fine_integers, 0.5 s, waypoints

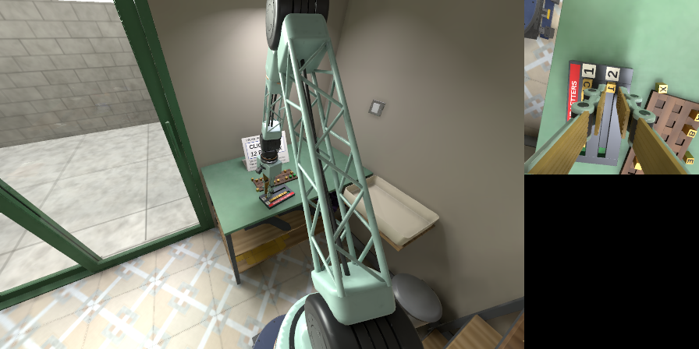R 691 -197 58, 0 0 -100, 99 13 0, 19. Base. Camera 55 171 804, 68 -35 -64, -46 -89 0
69142,-19712,5772,20708,23565,31,1891,0,0,0

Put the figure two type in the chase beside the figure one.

75784,-23693,6953,21904,22513,18,1890,-55,1,-3
